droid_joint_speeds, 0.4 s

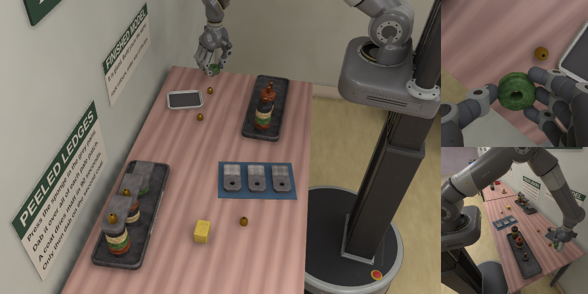R joints 3 54 -12 88 5 45 -88, 658 -128 85, 1 0 -100, 61 79 1, 48, tips 0 -34 175, 30 26 176, 0 37 179, -30 25 176. Torso joints 912. Base. Camera 182 1253 1027, 22 -69 -69, -95 -32 2

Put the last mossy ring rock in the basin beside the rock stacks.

[-0.03, -0.46, -0.05, 0.87, 0.22, -0.46, 0.15, 0.78, 0.000, 0.000, 0.000, 0.000, 0.000, 0.000, 0.000, 0.000, 0.000, 0.000, 0.000, 0.000, 0.001, 0.000, 0.000, 0.000]
